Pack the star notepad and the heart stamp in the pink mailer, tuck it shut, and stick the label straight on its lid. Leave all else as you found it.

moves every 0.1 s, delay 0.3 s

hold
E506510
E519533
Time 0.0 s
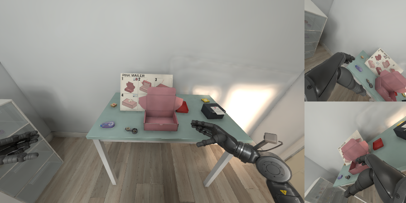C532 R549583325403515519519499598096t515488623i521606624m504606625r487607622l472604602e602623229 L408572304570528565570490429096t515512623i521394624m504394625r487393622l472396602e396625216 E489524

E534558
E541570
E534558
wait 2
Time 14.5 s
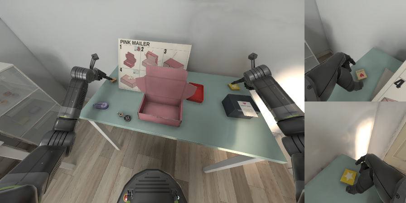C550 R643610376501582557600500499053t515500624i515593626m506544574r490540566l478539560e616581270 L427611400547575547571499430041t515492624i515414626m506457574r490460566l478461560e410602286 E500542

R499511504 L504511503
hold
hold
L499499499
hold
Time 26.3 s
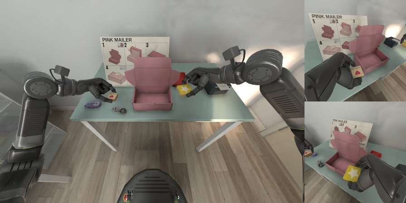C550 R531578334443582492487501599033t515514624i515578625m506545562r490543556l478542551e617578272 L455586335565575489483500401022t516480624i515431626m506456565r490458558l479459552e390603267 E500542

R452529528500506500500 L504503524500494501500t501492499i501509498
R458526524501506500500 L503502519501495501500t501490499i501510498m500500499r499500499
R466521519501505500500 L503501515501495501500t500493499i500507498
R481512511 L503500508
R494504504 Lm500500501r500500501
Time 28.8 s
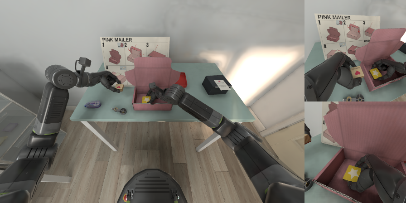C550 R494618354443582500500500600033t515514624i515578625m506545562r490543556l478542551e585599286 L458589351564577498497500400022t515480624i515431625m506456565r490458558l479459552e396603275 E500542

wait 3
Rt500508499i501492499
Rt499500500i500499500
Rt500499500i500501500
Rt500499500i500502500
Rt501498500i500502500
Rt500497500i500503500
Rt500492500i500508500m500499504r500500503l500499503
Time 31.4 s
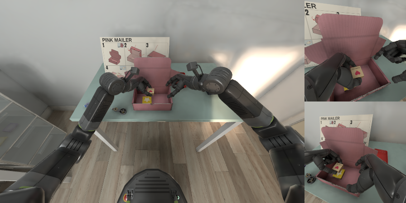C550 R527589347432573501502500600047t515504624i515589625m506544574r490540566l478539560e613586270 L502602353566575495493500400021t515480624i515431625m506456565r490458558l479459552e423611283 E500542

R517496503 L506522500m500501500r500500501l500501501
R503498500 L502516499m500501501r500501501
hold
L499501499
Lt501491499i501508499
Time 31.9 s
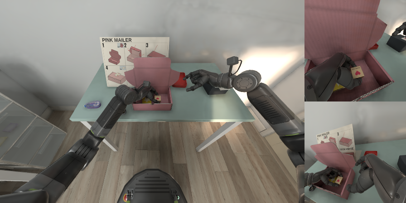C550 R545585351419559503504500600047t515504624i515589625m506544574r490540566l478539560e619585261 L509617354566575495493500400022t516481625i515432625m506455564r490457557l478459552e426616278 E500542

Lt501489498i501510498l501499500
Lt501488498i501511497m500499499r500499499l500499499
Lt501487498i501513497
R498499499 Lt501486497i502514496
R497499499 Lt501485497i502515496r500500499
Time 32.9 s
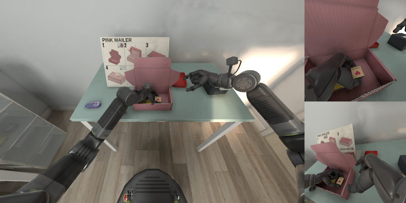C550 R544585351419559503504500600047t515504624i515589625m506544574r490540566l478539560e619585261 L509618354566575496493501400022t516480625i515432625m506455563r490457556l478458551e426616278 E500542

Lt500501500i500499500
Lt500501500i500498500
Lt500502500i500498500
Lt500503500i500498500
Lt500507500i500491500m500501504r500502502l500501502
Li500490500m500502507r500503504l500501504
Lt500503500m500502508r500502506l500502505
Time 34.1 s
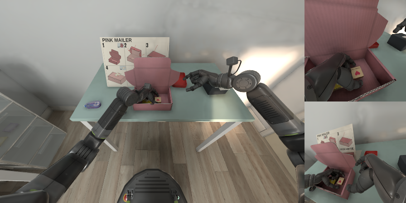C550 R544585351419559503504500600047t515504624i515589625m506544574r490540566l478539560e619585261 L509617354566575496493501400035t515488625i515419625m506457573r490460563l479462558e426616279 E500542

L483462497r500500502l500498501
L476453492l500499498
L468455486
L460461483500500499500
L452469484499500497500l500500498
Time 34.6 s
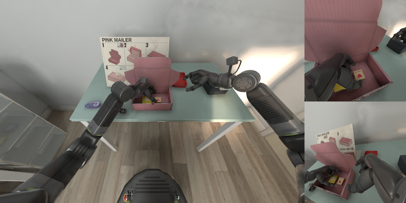C550 R544585351419559503504500600047t515504624i515589625m506544574r490540566l478539560e619585261 L503605352566575496493500400035t515488625i515419625m506457574r490460566l479460563e423613282 E500542

L447476492499500495500
L444482501500500492500
L442485509500499490500
L444488512499498489500
L450489512499498490500
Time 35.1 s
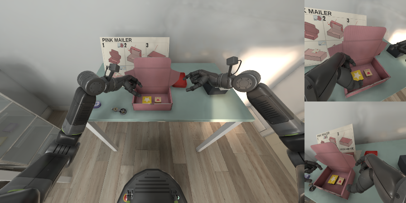C550 R544585351419559503504500600047t515504624i515589625m506544574r490540566l478539560e620585261 L479590348571570496494500400035t515488625i515419625m506457574r490460566l479460560e407609278 E500542

L461492508500499492500
L480495504
hold
hold
L500500499
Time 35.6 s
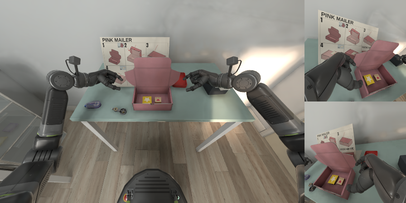C550 R545585351419559503504500600047t515504624i515589625m506544574r490540566l478539560e620585261 L458585354581558497496500400035t515488625i515419625m506457574r490460566l479460560e398607273 E500542

R500499501t499503500i500498500 L499500500t499498500i500502500
R502499512500500502500t499508500i500493500 L497500512500500498500t499492500i500508500
R505500526500499505500t500512500i501489500 L495499526500500495500t500488500i501512500
R504500535500499507500t500511500i500489500 L496500535500500493500t500489500i500512500
R500500537501500507500t500510500i500488500 L500500536500499493500t500499500i500502500
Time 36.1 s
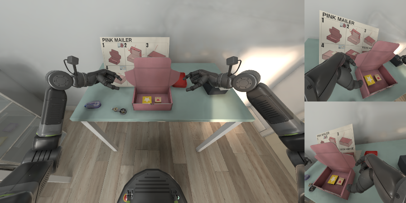C550 R545585353419558503504500600043t515507624i515586626m506544574r490540566l478539560e619586263 L457585356581558497496500400031t515485625i515422625m506457574r490460566l479460560e399607274 E500542

R489499526501501505500t500509500i500488500e483503521 L510499525500499495500t500494499i500506499m500500499r500500499l500500499
R480498513t500509500i500494500 L519498513t500497500i500503500m500499500r499500500
R475497504t500508500i500494500 L525498504t500497499i500504499
R475498501t500502499i500494499 L525498501t501492498i501508498m500500498r500500498l501500498
R483499501500500500500t500499500i500498500 L516499500t500499500i500501500m500500501r501500500l501501500
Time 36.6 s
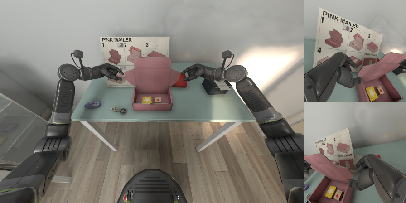C550 R542585368413550502503500600018t515523624i515569626m506543574r490540566l478539560e610588272 L461585370586550497496500400014t515474624i515433625m506457574r490460565l478460559e406604282 E500542

Rt500501500i500498500 L506499500t500495499i500504499m500500499r500500499
Rt501507499i501494499m500500499r500501499l501501499 L501499499t501492498i501507498m500500497r500499498l500500498
Rt501502500i500501500m500500501r500501500l501500500 Lt500502501i500497501m500500501r500500501l500500501
Ri499502500m500500501 Ll500500501
Rm500500501 Li499493502m500500502r500500502
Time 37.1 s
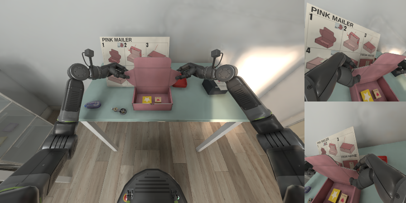C550 R535585369413550502503500600011t515528624i516564625m506543574r490540566l478539559e607589276 L468585371586550497497500400005t516468623i516440623m506456572r490460564l479461559e410605284 E500542

Rt499499500 Lm500500501
R501499499i500501500
hold
hold
R500499499
hold
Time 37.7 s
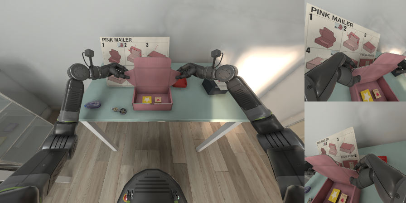C550 R535585369413550503503500600012t515528624i515565625m506544575r490541566l479539560e607589276 L468585371586550497497500400012t515472625i515434625m507457574r490460566l479461559e410605284 E500542

hold
Rt500504500i500495500 Lt500493500i500504500
hold
Ri500495500 Li500505500
Rt500503500i500495500 Lt500494500i500505500
Rt500503500i500495500 Lt500495500i501505500
Rt500503500i501495500 Lt500495500i501505500
Rt500503500i501494500 Lt500494499i501505500
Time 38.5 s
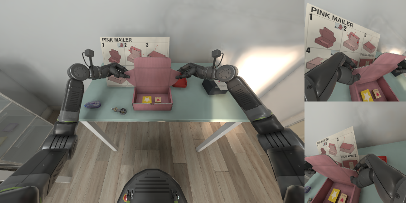C550 R536585369413550503503500600006t515531624i515561625m506543574r490541566l479539560e607589275 L468585371586550497497500400003t515466625i516439625m507457574r490460566l479461559e410605284 E500542

Rt500503500i501495500 Li500505500
Rt500503500i500495499 Lt499499500i500505500
Rt500503500i500497499 Lt501489496i502511496m500500499r500500499l500500499
Ri500499500 Lt502476490i504522489m500500497r500500497l500500498
Rt501510497i502489496m500500499r500500499l500500499 Lt505465481i507531481l501500497
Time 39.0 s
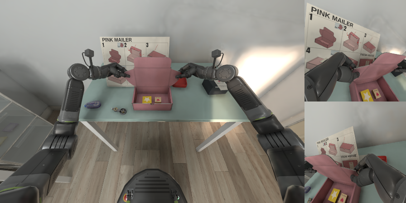C550 R536585369413550503503500600000t515536624i517553626m506543574r490541566l479539560e607589276 L468585371586550497497500400000t515460625i516444626m507457574r490460566l479461559e410605284 E500542

Rt503522491i505476489m500500497r500500497l500500497 Lt504467483i506530482m500500497r500500497
Rt504531484i507467480 Li506531482m500500497r500500497l501499497
R500499497500503500500i507469482m500500497r500500497l501500497 L499499498500497500500m500500497r500500497
R500499494500510500500t504531485i507468482m500500497r500500497l501501497 L499499495500491500500m500500497r500500497l500500498
R499499490500517500500m500500497 L500499491500483500500m500500497r500500497l500500498
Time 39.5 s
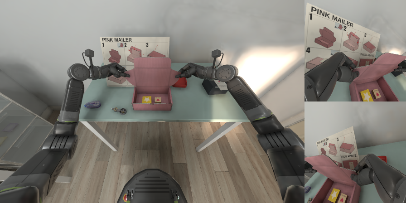C550 R535585369413550503503500600000t515538624i517550625m506544573r490541564l479539558e607589275 L468585371586550497497500400000t515458624i516447625m507456571r490460562l479461557e410605284 E500542

R497499487500524499500m500500497r500500497l500500498 L502499487500476500500e507521481
R495500485500528499500m500500497r500500497l500500498 L504499485500472500500m500500497r500499498l500499498e516523482
R492500484500530500500 L506499485500470500500e526523485
R489499485500530501500m500500497r500501497l500501498 L510500485500469500500t507468483m500500497e534521490
R486499486501530501500 L514500485500470500500t508469484m500499498r499499499l500499499e540518495
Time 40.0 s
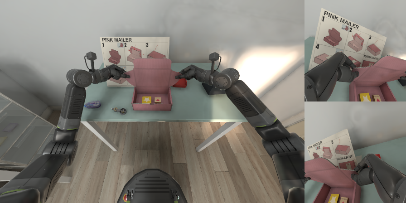C550 R535585366418551526530500595000t514539624i517550625m506544568r490540560l479540554e610592270 L468585368584550521524500403000t514457624i516446625m507456567r491460558l479460553e412613276 E500542

R482499487501528501500 L518499486500473500500e534510501
R479498489500526500500t507529485i507468481m500501498r500501499l500501499 L521499489500476500500t508473485m500499499r499499499e524501509
R477499491500521500500 L522499492501480500500e517495514
R477499495500515500500 L521500495500485500500e516494514
R478499497499508500500t502529485r499501499 L521499497500491500500t507474487r500499499e514494513
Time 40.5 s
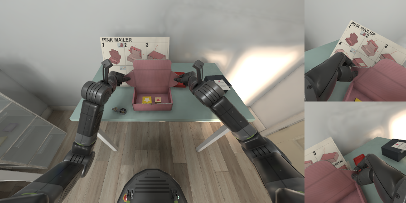C550 R532585361442550565575500567000t515540623i517551626m506544565r490541557l479541552e593605275 L471585362561550561570500429000t513454623i516443626m507455563r490459557l478459551e427619274 E500542

R481499499499503500500 L519499499e508494511
R488500500500497500500 L512500500500503500500e498495507
R498500499500491501500 L501500500499509499500e487498498
R508501500499486501500t501527486i508464480 L491500501499514499500e480501491
R514501503499482500500 L486500505499518500500
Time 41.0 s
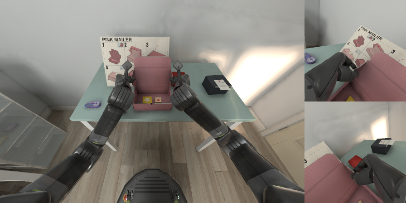C550 R526584360459550576588499548000t517540623i516554626m506545563r490542556l478541551e581606281 L477584361546550573584501446000t517455624i516442626m507455563r490458556l478459551e430617279 E500542

R516500507499481500500 L485501508500519500500t502472485i507535481r500499500
R513500509500482500500t501529485r500501500 L486500510500518500500
R509499508500486500500 L490499508500513500500
R505499504 L494499504500507500500
Lt504471485i507534480
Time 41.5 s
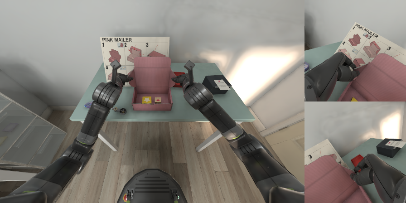C550 R532585362441550564574500568000t517539623i517551625m506545563r490543556l478541551e596603274 L471585364563550560569500427000t516456624i516445626m507455563r490457556l478459551e417615275 E500542

hold
hold
hold
hold
R501499499500504500500t502524489i506471484 L499499499500495500500t503475488i506530484
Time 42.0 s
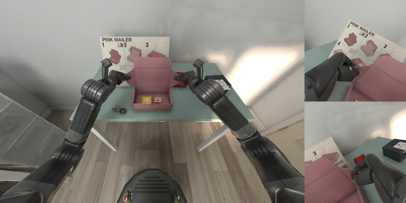C550 R534585363436550558567500574000t516540623i517551625m506545563r490543556l478541551e599602272 L469585365568550554562500421000t515456624i516445626m507455563r490457556l478459551e414614275 E500542

R502499498500508500500t500510496i502487495 L498499498500491500500t501489496i502513495
R505499496500507500500t500499500i500501500 L495499496500493500500t500501500i500499500
R509499494 L490499494i500499500
R515498491t501500500i500502500 L484499491t501501500i500498500
R519498489t501500499i500502500 L481498490t501500499i500498499
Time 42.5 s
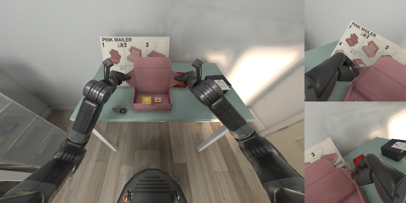C550 R534585363440550562572500570000t515539623i517551626m506545563r490543556l478541551e597603273 L469585365564550558567500426000t515457624i516445626m507455563r490457556l478459551e416615275 E500542

R521498492t500497500i499505500m500500501 L479498492t500504499i499496499m500500501e481497490
R521499498t499489500i498513499m500499505r500500503l501498503 L478498497t500512500i499491500m500499504r500500503l500501504
R518499506t499484501i498517500m500499504r500498506l501498505 L481499507t499517500i499486500m500500505r500502506l500501503
R514498514t500481501i499519500m500499507r501496505l500499504 L485499515t500519500i500484500m500501508r500501504l501502506
R508498518t500488500r500498505l500500502 L492498518t500514500i500489500r500502505l501501504
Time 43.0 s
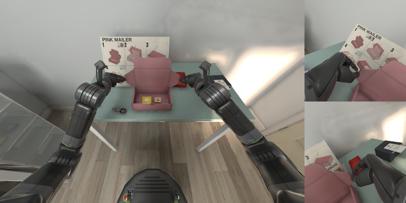C550 R543585359440550563573500569000t516535623i516555625m506545564r490543556l478541551e605602267 L460585362563550559568500427000t516461624i516441625m507455563r490457556l478459551e408615270 E500542

R502498519t500495500m500500505r500499504l500500502 L497498519m499501505r500501504l501501504
R498498518m500500503r500501503 L502499518r500502503l500500502
R497499517r500500502l500500502e493497512 L503498516m500500502r500500502
R498499510m500500501l500500502 L502499510m500500501r500500502l500500501
Rr500500501
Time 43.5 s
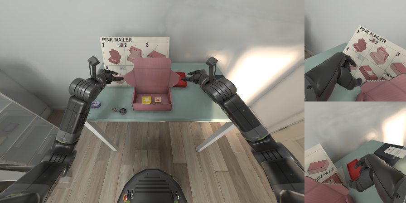C550 R548585367440550563572500569028t515517624i515576625m506543572r490540564l478539556e604600269 L455585370563550559568500427028t515482624i515423625m506456573r490459564l479461558e409612274 E500542

R500498499 L500498499
Rl501500501
L500499499
R496499496500501500500 L503500497
R490499490 L508500492
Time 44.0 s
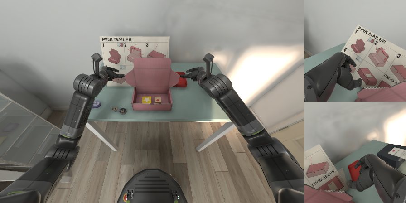C550 R547584371440550563573500569028t515517624i515577625m506543574r490540566l478539559e603599271 L456584374563550559568500427029t515483624i515423625m506456574r490460566l479461560e410612276 E500542

R486499485 L512499488
R485499484 L513499485500501500500
R485499486500499500500 L514499486500502500500e501502497
R485500490500496500500 L515499490500504500500
R485500495500490500500t500499500 L515499495500510500500
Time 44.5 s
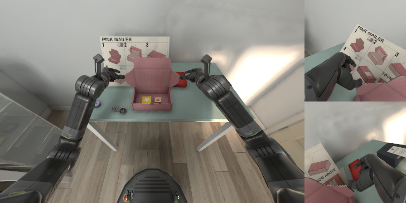C550 R543584367441550563573500568028t515517624i515577625m506543574r490540566l479539559e601601271 L460584370563550559568500427028t515483624i515423625m506456574r490460566l479461560e412613275 E500542

R485500500500482500500 L515500499500518500500
R486499503500475500500 L513500503500525500500t500502501
R487499506500470500500e521475501 L512499505500530500500
R488499507500468500500t501497501e519471506 L512498506500533500500
R489498507500467500500e511473512 L512498506500533499500t501504500
